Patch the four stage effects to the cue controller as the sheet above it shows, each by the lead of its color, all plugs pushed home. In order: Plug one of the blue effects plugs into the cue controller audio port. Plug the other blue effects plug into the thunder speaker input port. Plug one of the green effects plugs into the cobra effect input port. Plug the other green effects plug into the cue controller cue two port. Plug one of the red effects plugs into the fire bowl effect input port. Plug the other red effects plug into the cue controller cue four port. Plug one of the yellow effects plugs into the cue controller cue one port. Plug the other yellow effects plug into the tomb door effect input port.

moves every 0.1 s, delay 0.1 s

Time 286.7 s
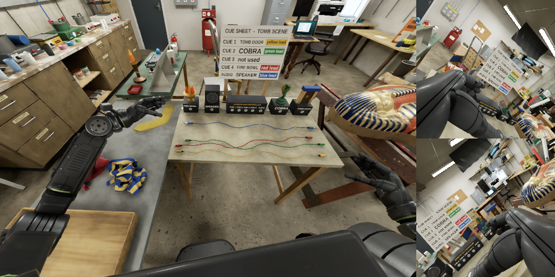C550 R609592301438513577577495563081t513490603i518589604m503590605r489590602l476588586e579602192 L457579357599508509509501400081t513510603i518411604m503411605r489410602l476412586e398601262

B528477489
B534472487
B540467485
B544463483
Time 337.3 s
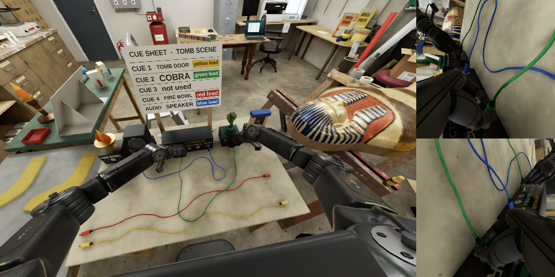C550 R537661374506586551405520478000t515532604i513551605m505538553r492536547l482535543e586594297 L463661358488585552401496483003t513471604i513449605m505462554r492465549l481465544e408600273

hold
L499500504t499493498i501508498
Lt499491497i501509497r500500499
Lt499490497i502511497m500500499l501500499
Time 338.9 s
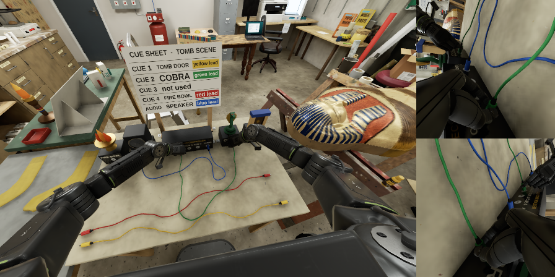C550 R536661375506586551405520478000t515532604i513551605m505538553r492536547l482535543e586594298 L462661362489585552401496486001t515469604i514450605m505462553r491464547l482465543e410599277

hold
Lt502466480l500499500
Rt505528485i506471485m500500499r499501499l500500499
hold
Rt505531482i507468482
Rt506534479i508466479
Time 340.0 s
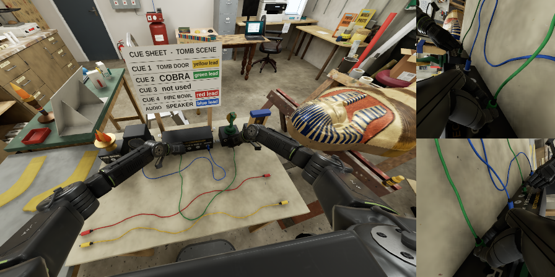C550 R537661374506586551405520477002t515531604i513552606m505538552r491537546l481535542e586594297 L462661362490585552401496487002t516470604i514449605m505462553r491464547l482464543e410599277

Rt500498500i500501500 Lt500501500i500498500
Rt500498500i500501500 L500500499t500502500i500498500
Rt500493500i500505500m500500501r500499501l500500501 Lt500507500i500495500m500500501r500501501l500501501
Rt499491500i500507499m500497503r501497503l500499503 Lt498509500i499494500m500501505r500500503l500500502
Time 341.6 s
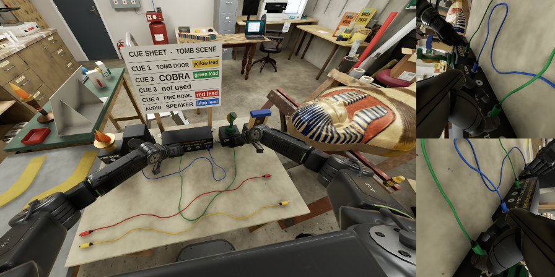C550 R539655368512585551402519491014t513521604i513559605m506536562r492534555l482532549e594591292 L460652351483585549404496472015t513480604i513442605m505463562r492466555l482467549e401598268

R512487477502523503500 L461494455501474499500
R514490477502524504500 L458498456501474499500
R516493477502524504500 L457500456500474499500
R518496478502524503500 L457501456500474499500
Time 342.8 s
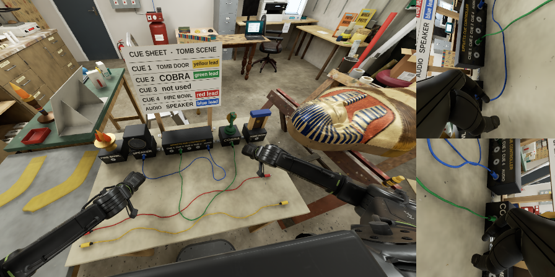C550 R555651349538585536422509562014t513521604i513559605m506536562r492534555l482533550e610593271 L420651311455586523455500411015t513480604i513442605m505463562r492466555l482467549e383596225

R521501480502525502500 L456502456500473500500
R521501480502525502500 L456501456500473499500e486467479
R520502479502524502500 L456501456500474499500
R520503479502524502500 L455501456500474500500
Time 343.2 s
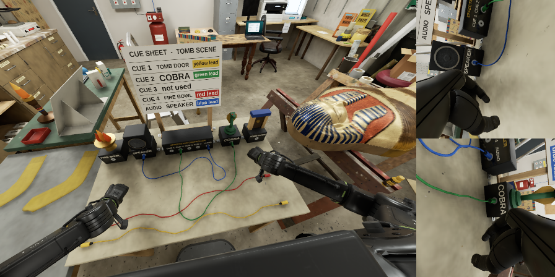C550 R562652343544586526441505581014t513521604i513559605m506536562r492534555l482533550e612594266 L407651297452587510481501402015t513480604i513442605m505463562r492466555l482467549e379587216

R520504479502524502500 L455502456499474500500
R520505480502524503500 L456503457499474500500
R520505481501523502500 L457505458499474500500
R518506483501521502500 L460507461499476500500
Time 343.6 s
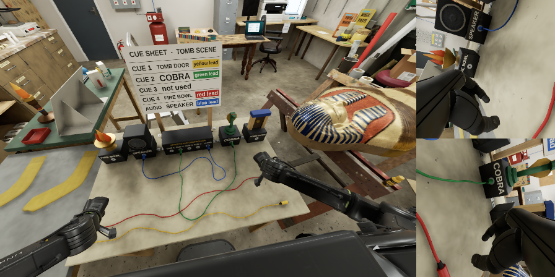C550 R567653337547587518461502592014t513521604i513559605m506536562r492534555l482533550e612595261 L395652286452588499505501400015t513480604i513442605m505463562r492466555l482467549e375574213

R515507485501518501500 L465509465499479500500
R513508487501514501500 L471511471499485500500
R510508489501510501500 L477511478500490500500
R507506492 L485508485
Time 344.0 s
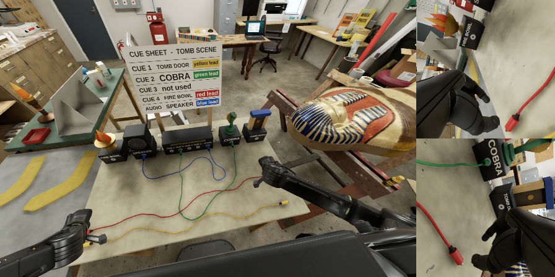C550 R573655332548588508482501598014t513521604i513559605m506536562r492534555l482533550e612597258 L383655274455588487529501404015t513480604i513442605m505463562r492466555l482467549e372565216

R504503495
hold
hold
hold
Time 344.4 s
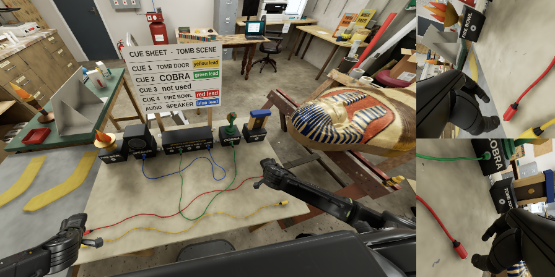C550 R574657330548588507485500599014t513521604i513559605m506536562r492534555l482533550e612597256 L380657271455588486532501405015t513480604i513442605m505463562r492466555l482467549e372563217

hold
R501506499 L500506499
R501512498 L501512498499500500500
R501519498500501500500 L501519498
R502523498 L501522498499501501500
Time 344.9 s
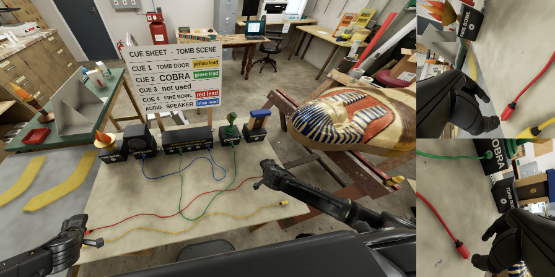C550 R574659330548588507485500599014t513521604i513559605m506536562r492534555l482533550e612598256 L380659271455588485532500405015t513480604i513442605m505463562r492466555l482467549e372565215

R501523498 L500522498
R501521499t500502500i500498500 L501521498t500498500i500503500
R501517499t500504500i500496500 L501517499t500495500i500505500
R500513499 L501512499i500505500
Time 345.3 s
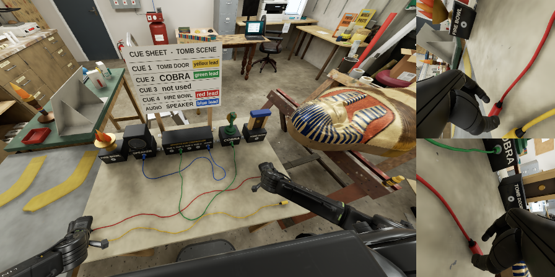C550 R574666330548588506486500599013t513521604i513558605m506536562r492534555l482533550e610601255 L380666271454587485531500405013t513479604i513443605m505463562r492466555l482467549e376574210

R500508499t499503500i500496500 L501507499t500496500i500505500
Rt499503500i500496500 Lt499496500i500505500
Ri500496500 Lt500496500i501505500
Rt500503500i500495500 Lt500496500i501507500
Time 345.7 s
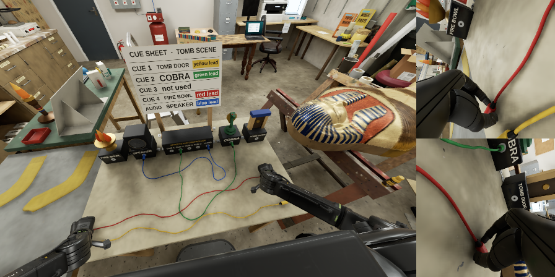C550 R574668330548588507486500599008t512525604i513554605m506536562r492534555l482533550e608603255 L380668271454587485531500405007t513474604i513447606m505463562r492466555l482467549e377578208

Rt500503500i500495500 Lt500498500i501508499
Rt500503501i501494500 L500502498t500497499i501506498
Rt500504500i501493499 Lt501491497i502511495m500500498r500500499l501500499
Rt501500500 Lt502485495i503516493m500500497r500500497l501500498
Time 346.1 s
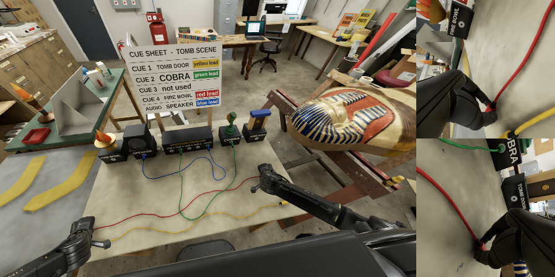C550 R574668330548588507486500599004t512528604i513552606m506536562r492534555l482533550e608603255 L380668271454587485531501405004t512473605i513449607m505463562r492466555l482467549e377578208

Rt501506498i502491497 Li503517493
Rt501511496i502485495m500500498r500500498l500500498 Lm500500497l500500498
R501501498t501515494i503482493m500500497l501500498 L501501498r500500498l500500498
R500496498500499500500r500500497 L501496499499501499500m500500497r500500498
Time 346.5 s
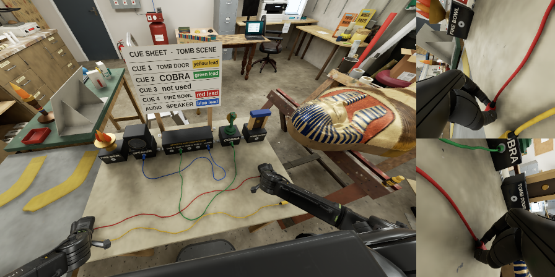C550 R574668330548588507486500599002t513529604i513551606m506537561r492534554l482533549e608603255 L380668271454587485531501405002t513471604i513450606m506463558r492466552l482467547e377578208

R497490498500497500500m500500497l501500498 L501491501499503500500r500500498l501499498
R492483499500493500500r500500498 L501487505498507500500
R486479500500489500500t501510497i502488496m500500497r500500498l500500498e509487507 L500484510497512501500t501491497i502511496m500500498r500500498l500499498
R478477501499484500500t501506499i501492498r500500498l500500498 L500484515496517502500t500495498i501508498m500500498
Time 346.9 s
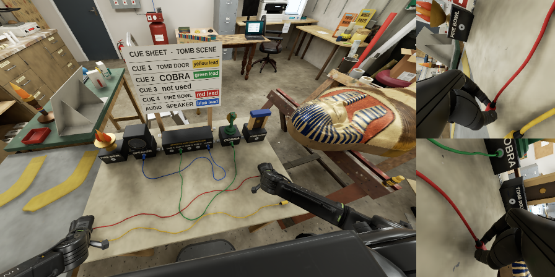C550 R573665330548588509482500598002t512529604i513550606m506537558r492534552l483533547e609602255 L380665272453587486527499404002t513471604i513450605m506463556r492466550l483466545e376575210

R470478502499481500500m500500497r500500498 L501484519495520503500m500500498r500499498
R464481502499479500500t501507498r500501498l500501498 L501485523495523503500i501507498r500499499
R459486502500477500500t501509497 L501487525495524503500t501493498
R456491503500477500500 L501490527495524503500
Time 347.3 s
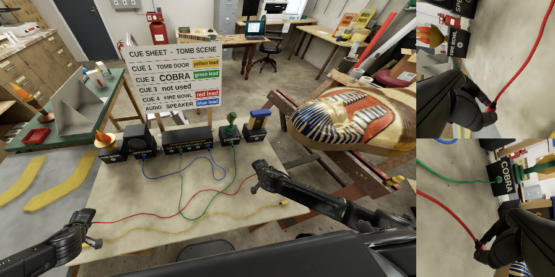C550 R564659331545587517463501593003t513528604i513550606m506537555r492534549l482534545e611599258 L380661278448585492506494400004t513473604i513451606m506463554r492466548l482466544e373569214

R454495502500476500500t501508498m500501500r500501499 L501493528495524503500t501492498i501507498r500499500
R454497503500476500500t501509498i502490497 L501496529494524503500t501490497i502509497
R454499503500476500500t501510497i502489496m500501499l500501499 L501497529494525503500t501489497i502510497r500499499
R454500503500476500500t501512496i502487495r500501499 L501498529495525503500t501488496i502512496m500500499l500499499
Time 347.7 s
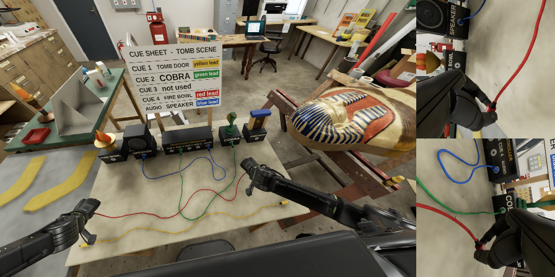C550 R551657332541587527443501582003t513528604i513550606m506538555r492535548l482534544e608601261 L380659286445583499484489402003t513473604i513451606m506463554r492465548l482466544e373567216

R455500503500476500500t501514496i502486495 L502498529495525503500t502486496i502514495
R455499503500476500500t502516494i503485494m500500499 L502499529495525503500t501485495i502515494
R455499503499476500500 L501499529495525503500
R454499503499476500500 L501499530495525502500r499499499
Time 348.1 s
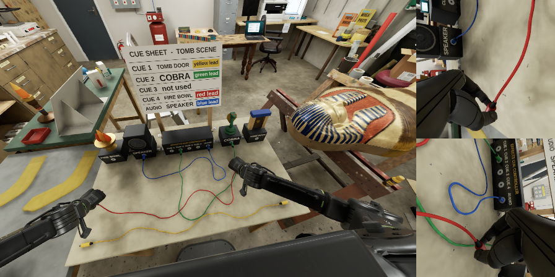C550 R537657334533587536424502565003t512528604i514549606m506538554r492536548l482535543e604604266 L380659295443582509459481411003t513472604i514451606m506463553r492464547l482465543e373570218

R455499503499476500500t502515495i501484494r499500499 L501498530495525502500t502485495
R455499503500476500500 L501498530495525503500
R455499503500476500500 L501498529495525503500
R455499504500476500500 L501498529495525503500
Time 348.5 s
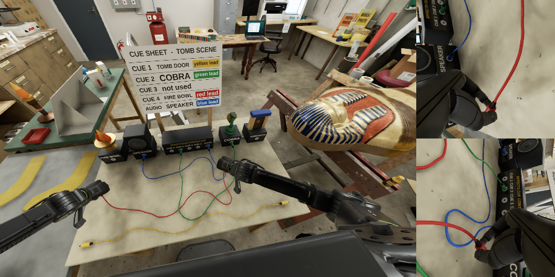C550 R520657336523587543409503541003t512529604i513550606m506538553r491536547l482535543e598605273 L381659306445581520436474428003t513472604i513451606m506463553r491464547l482465543e373573222

R455499504499476500500 L501499529495525503500
R455499505499476500500 L500499530495525503500
R456500506499477500500t504516494 L499500530495525503500
R458502510499477500500 L498500530495525503500
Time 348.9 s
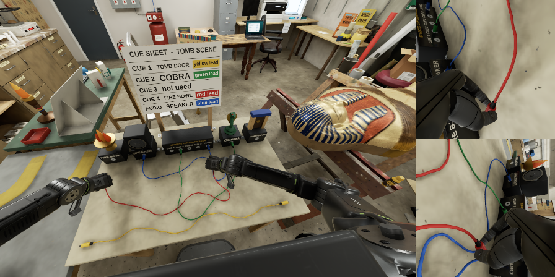C550 R506657337512587547401504516003t512529604i513549606m506538553r491536547l482535543e591605282 L380659316449581529420468449003t513472604i513451606m506463553r491464547l482465543e374576229

R462504515499477501500e471485537 L498501529495524503500
R470505521500479501500t503515495e473481536 L499501527496523502500
R479506524500482501500 L499502524496520502500
R487506525500487500500 L499502521497516502500
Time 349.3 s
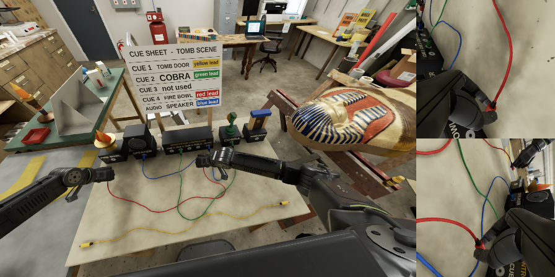C550 R494659342500588548400504492003t514529604i513550606m506538553r491536547l482535543e583602293 L380660325455581537411463472003t513472604i513451606m506463553r491464547l482465543e377581237

R493506523500492500500 L499502518498511502500
R497504517 L500501512499507501500t502490497i502510497m500499499
R499502509t500513495i502487495 L500500507t501494498i501506498
Rt500509497i502491497 Lm500500501r500500501l500501501
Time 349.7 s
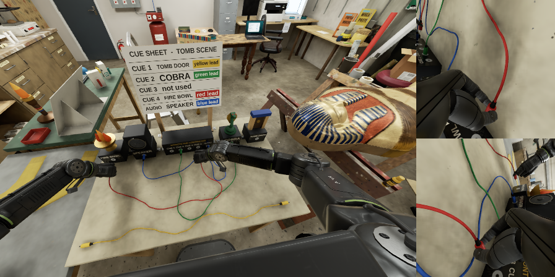C550 R491661349496588548402504483003t514529604i513550606m506538553r491536547l482535543e577597299 L379661330459582540409462484003t513472604i514450606m506462553r491464547l482465543e380584243

Rt499507498i501492498 Lr500501501
Rt500507498m500500501r500500501 Li501507498
Rl500499501
hold
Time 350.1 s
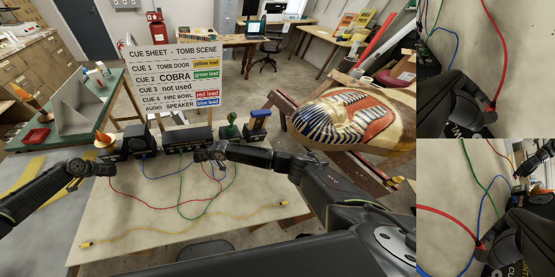C550 R491661350496588548402504483003t513528604i513550606m506538553r491536547l482535543e576597300 L379661331459582541409462484003t513472604i513450606m506462554r491465548l481465544e380585245

hold
R502499498
L502498498
hold
hold
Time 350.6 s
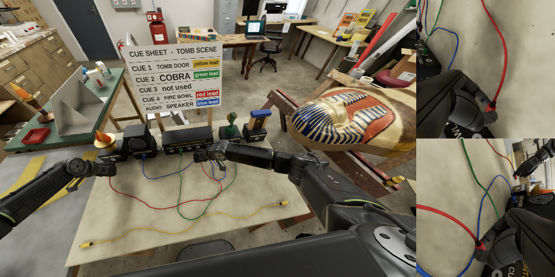C550 R491661349496588548402504483003t513528604i513550606m506538554r491536548l481534544e576597300 L379661331459582541409462484003t513472604i513450606m506462554r491465548l481465544e380585244

hold
hold
R499500507500499500500 L498499507501501500500
R498500515 L495500514501502500500
R496500523501499501500 L492500521501504500500
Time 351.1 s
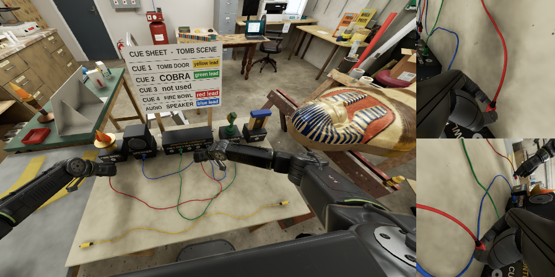C550 R491661350495588547402504483003t513528604i513550606m506538554r491536548l481534544e576597300 L379661332459581541409462485003t513472604i513450606m506462554r491465548l481465544e380585245

R495499526501499501500 L491500523501504501500
R495499524 L493499522501504501500t500493498i501509497m500500501r500500501
R497498521501499500500 L496499518t500494498i501508497
R498498516 L498499514t500493498
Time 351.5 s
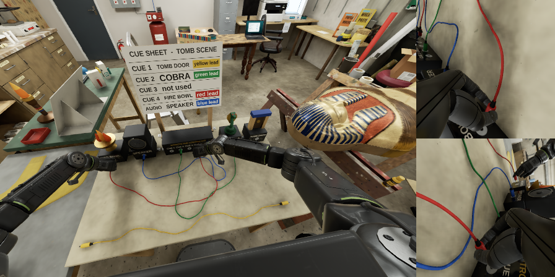C550 R489661358494588548402504482003t513528604i513550606m506538554r491536548l481534544e571595302 L376661339461581543408462488003t513472604i513450606m506463554r491465548l481465544e384588251

R499499512 L499498511i501507498
R499499510 L499498509
R499499508 L500499508
R500499506
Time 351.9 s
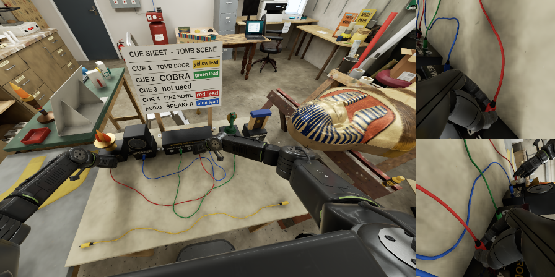C550 R488661362494587548402504481003t513528604i513550606m506538554r491536548l481534544e568595304 L375661343461581544408461489003t514472604i513450606m506462555r491465549l481466544e386589255

Lt499493498i501509497
Rt500509497i502490496 Lt499492498i502510497m500500499r500500499
Rt500511497i502489496l501501500 L500499502t498490497i502512496r500499499
Rt500512496i502488495r500500499l501501499 Lt498489497i502513496l501500499
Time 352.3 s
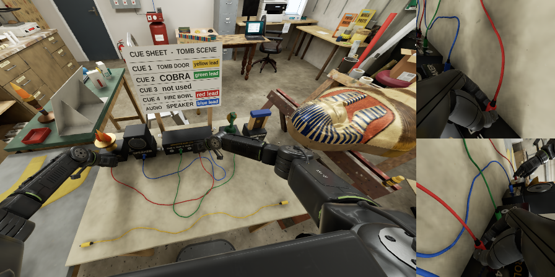C550 R488661364494587548402504481003t514528604i513550606m506538554r491536548l481534544e566595305 L375661344461581544408461489003t514472604i513450606m506462555r491465549l481466544e387589258

Rt500514495i502486495m500500499l500501499 Lt499487496i502514495m500500499r500499499
Rt500519493i503482492 L501499501501500500500t499482493i503519492
Rt502529486i506471485m500499500 L500499502t501472486i506529484
R501500503t503535480i507465478 L500500503501501500500t502466481i506535478
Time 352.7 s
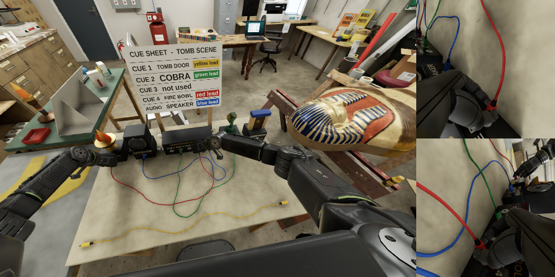C550 R488661364494587548402504481002t514529604i513549606m506538553r491536547l481535543e566595305 L375661344461581544408461489002t514471604i517451606m506462553r491464547l482466543e387589258

R501500505500499500500 L500500505i503535477
R501500507500498500500i508465478m500501499 L499500507500502500500i506535477
R501500509 L499500509500502500500l500499500
R501500510501498500500 L498500510500502500500
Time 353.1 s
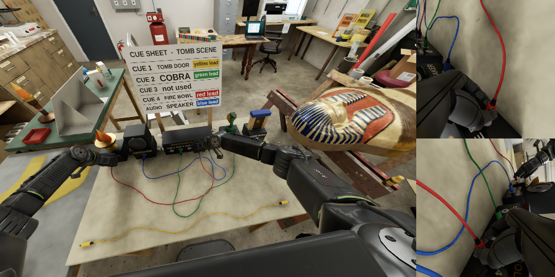C550 R488661365494588548402504480001t514530604i514550606m506538553r491536547l481535543e565595306 L375661345461581545408462490001t514470604i514450606m506462553r491464547l482465543e388589260

R500500512 L498499512
R500500512 L498499512
R500501512 L498500511
R501501509
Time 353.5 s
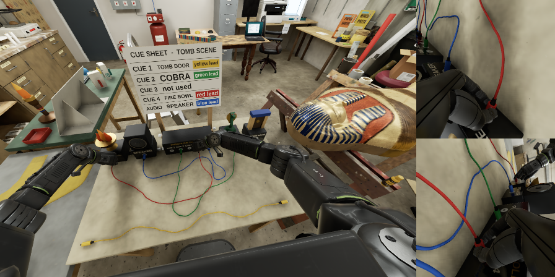C550 R487661367493587548403504478001t516531604i513550606m506538553r491536547l481535543e563595307 L374661348462581545408462492000t515469603i514450606m506462553r491464547l482465543e390590264

Lt503468482i507536477
hold
Rt500533482i507464477
hold
R501501507 L499501507
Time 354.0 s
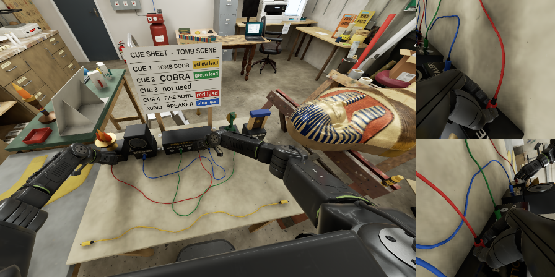C550 R487661368493587548403504478001t516531604i514550606m506538553r491536547l481535543e562595308 L374661348462581545408462492000t516469603i514450606m506462553r491464547l482465543e390590265

R501501503500500500500 L500500503
R501500498t499526487i504471484 L501499499t501475488i505529485
R501500497t499509497i501489497 L501499498500500500500t500491497i501511497
Rt501500500i500501500 Lt500501500i500499500
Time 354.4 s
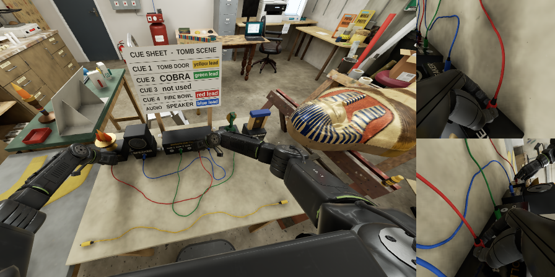C550 R487661367493587548403504477001t515530604i514550606m506538553r491536547l481535543e563595307 L374661347462581545408462492001t516469603i514450606m506462553r491464547l482465543e389590263

Rt501499500i500501500 Li500499500
Rt501499500i500502500 L501499499t500501500i500498500
Rt500498499i500502499 Lt500502500i500498500
Rt499495499i499505499m500500501r500499501l500500501 Lt499505500i500495499m500500501r500501501l500501501
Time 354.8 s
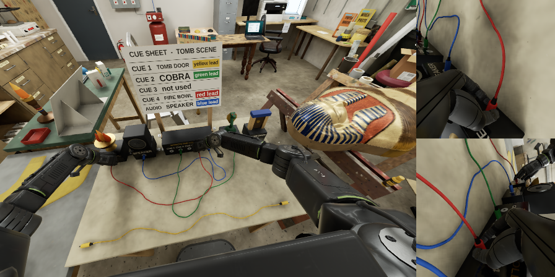C550 R488661365493587548403504478005t516528604i514552606m506538553r491536547l481535543e565595305 L374661346462581545408462492004t517472604i514448606m506462553r491464547l482465543e389589260

Rt498491500i499507499m500499504r500499504l500500502 Lt497509500i499494499m500501505l500500502
Rt498494501i499505500m500500505r500499503l500499503 Lt497506500m500501506r500501503l500501503
Ri499502500m499500505r500499506l501498505 Li499498500m500501506r500501506l501503504
Rt498499500m499500505 Lt499501501m499500505r500501505l501502504
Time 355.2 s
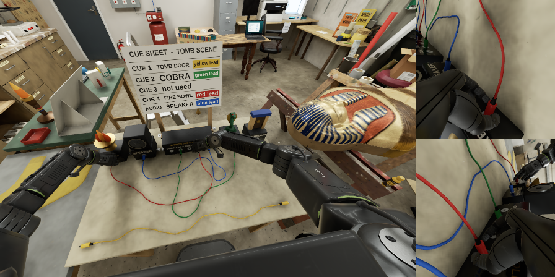C550 R488661365493587548403505478014t514521604i513559605m506537556r491535550l481535545e565595305 L375661345462581545408462492014t514479604i513442605m506464557r491465549l481465545e388589259

R501499498t499500500r500499504l501499502 Lt499500501r500501504l500500503
R501497497m500500502r500500502l500500501 L501497497r500501502l500500502
R503490492m500500501l500500501 L502491492501499500500
R505482486500502500500m500500501e518490502 L503483486501497500500r500500501
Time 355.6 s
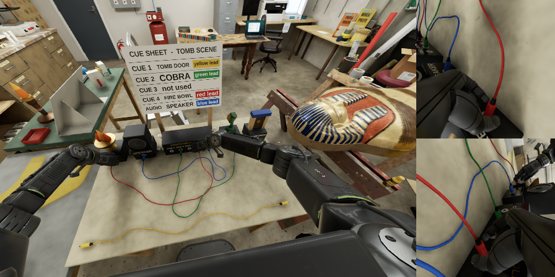C550 R488661365493587548403504478015t513520604i513559605m505537561r491534555l482533549e565595305 L375661345462581545408462492015t513480605i513441605m505464562r492466554l482467549e388589259

R511475478500508501500 L504477480502491499500l500500501e478484473
R517472470500513501500m500500501l501500501 L506476475503486498500
R528476465500519501500 L507477468504481496500
R538482463500523502500 L509481463505478495500
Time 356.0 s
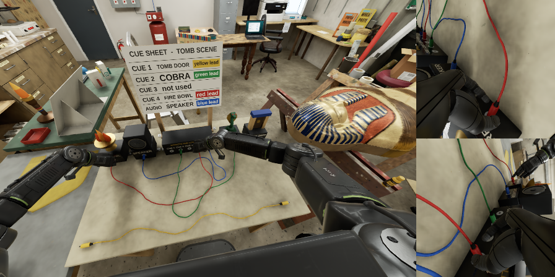C550 R490655360496587549401505484015t513520604i513559605m505537561r491534555l482533550e573592304 L375655340459580543409462484014t513479605i513441605m505464562r492466555l482467550e382585251

R546489463500525502500 L509486459505476495500l501500500
R551494464500526502500 L509491456506475495500
R553498465500526501500 L509496455506475495500
R555500465500527501500 L509499455506475495500
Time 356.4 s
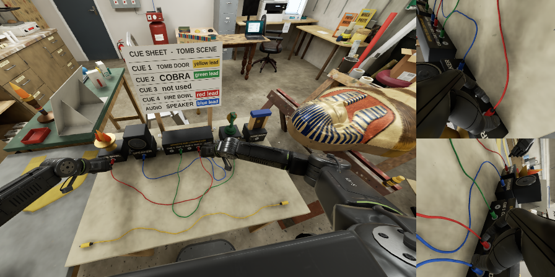C550 R503650349507587548400503508015t513520604i513559605m505537562r491534555l482533550e588595295 L376650329452580537414467460014t513479605i513441605m505464562r492466555l482467550e375577238

R555501465500527501500 L510500455506475495500
R555501465501527501500 L510500455505475495500
R555501466501526501500 L510500455506474494500
R556502466500526500500 L509500455506474494500
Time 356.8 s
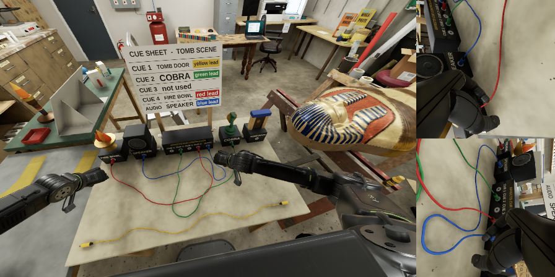C550 R517650339517588545405502532015t513520604i513559605m505537562r491534555l482533550e600597281 L378650317448580529425473439014t513479605i513441605m505464562r492466555l482467550e372569227

R556502466500526500500 L509500455506474495500
R556502465500526500500 L509500456506475495500
R555502465500527500500 L508500456506475495500
R555502465500527500500 L508500457506475495500
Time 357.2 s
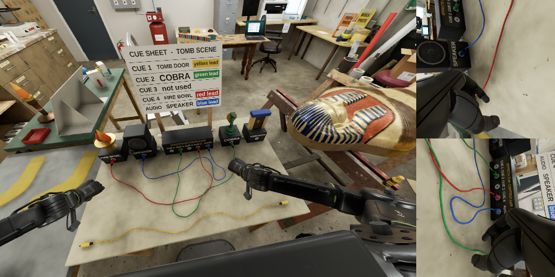C550 R536651327529588538420501560015t513520604i513559605m505537562r491534555l482533550e610594269 L380651301445582517446481418014t513479605i513441605m505464562r492466555l482467550e371561222

R556503465500527500500 L508499456506474495500
R556503465499526500500 L507500456506474495500
R556503466499526500500 L507500456506474496500
R556503466499526500500 L506501456506474496500
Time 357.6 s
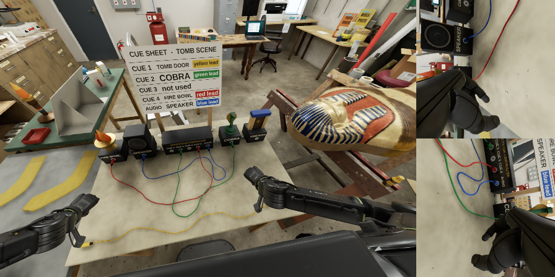C550 R553651317538588529439500580015t513520604i513559605m505537562r491534555l482533550e618587260 L383651287446584508469489405014t513479605i513441605m505464562r492466555l482467550e371555221

R556504466500526500500 L506503455506474496500
R555505466500526500500 L506505456506475496500
R550508469499524500500 L506507460505477496500
R544510472499521500500 L505508465504479497500
